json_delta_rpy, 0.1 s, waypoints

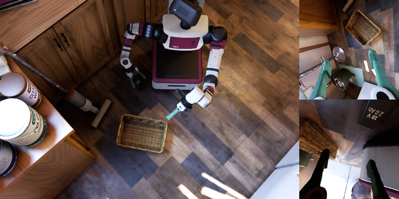R 195 -292 187, 50 49 -72, -75 66 -6, 100. L 563 -61 614, 28 -48 -83, -62 57 -54, 100. Camera 1020 -202 2190, -32 0 -95, -2 100 1

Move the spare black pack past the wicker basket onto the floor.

{"right": {"position": {"x": -0.5, "y": 0.0, "z": -36.1}, "rotation": {"roll": 0.2, "pitch": -0.1, "yaw": 0.4}}, "left": {"position": {"x": -0.5, "y": 0.4, "z": -35.9}}}
